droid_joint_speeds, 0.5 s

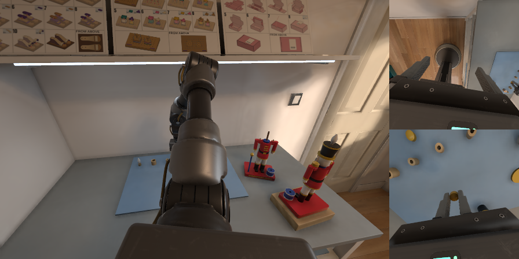R joints -1 123 -65 101 -21 22 1, 187 -727 110, 0 0 -100, -100 -9 0, 20. L joints 160 -12 -138 77 -27 79 -163, 457 -24 503, 0 0 -100, 0 -100 0, 110. Torso joints 712. Base. Head -85 28. Camera 59 -92 636, 8 -88 -47, -100 -9 0

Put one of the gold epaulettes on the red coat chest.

[0.47, 0.11, -0.76, -0.37, 0.08, 0.43, 0.33, 1.00, 0.00, 0.00, 0.00, 0.00, 0.00, 0.00, 0.00, 0.00, 0.000, 0.000, 0.000, 0.000, 0.00, 0.00]
